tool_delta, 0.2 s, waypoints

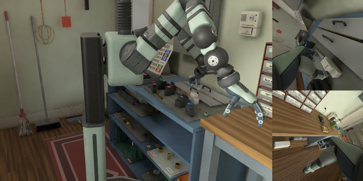R 330 319 656, 0 100 0, 88 0 -48, 81, tips 13 -10 103, 18 89 104, 3 90 105, -11 90 102. L 364 469 1363, 1 100 1, 31 0 -95, 39, tips 13 -4 104, 13 -75 105, 5 -37 62, -9 -33 55. Base. Camera 566, 0 33 94, 100 -1 0

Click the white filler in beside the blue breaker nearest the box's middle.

R500500500 L500499500500500500499t500500500i500500500m500500499r500500499 B500500500
